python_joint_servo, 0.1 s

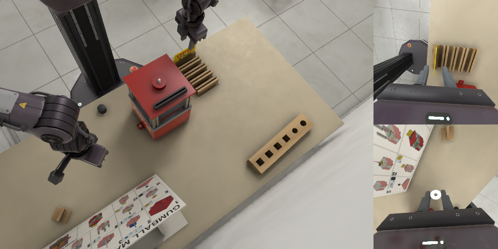R joints 105 52 -117 101 -74 6 18, 482 -275 972, 0 0 -100, -87 -49 0, 27. L joints 107 56 -126 131 -68 -3 -112, 319 216 933, -8 0 -100, 100 -5 -8, 34. Torso joints 789. Base. Camera 767 -237 1783, -23 27 -93, 64 77 7
right.servo_j([1.836, 0.911, -2.036, 1.758, -1.288, 0.108, 0.314])
right.gripper.move(0.027)
left.servo_j([1.860, 0.970, -2.203, 2.285, -1.192, -0.055, -1.954])
left.gripper.move(0.034)
torso.move(0.789)
base.move(0.000, 0.000, 0.000)

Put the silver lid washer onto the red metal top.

right.servo_j([1.910, 0.808, -2.049, 1.830, -1.288, 0.163, 0.495])
right.gripper.move(0.000)
